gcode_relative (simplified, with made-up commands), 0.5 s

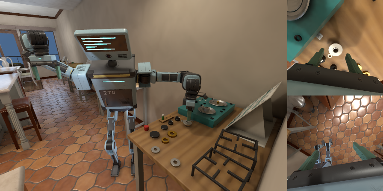R 374 -325 1196, 0 0 -100, 0 -100 0, 110. L 419 505 922, 0 0 -100, 93 -37 0, 69. Base. Camera 1129 181 1343, -94 5 -35, 6 100 -2

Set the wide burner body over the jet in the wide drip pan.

T2 G91 G1 X0.7 Y-5.9 Z-20.1 A0.0 B0.1 C1.9 S68.9
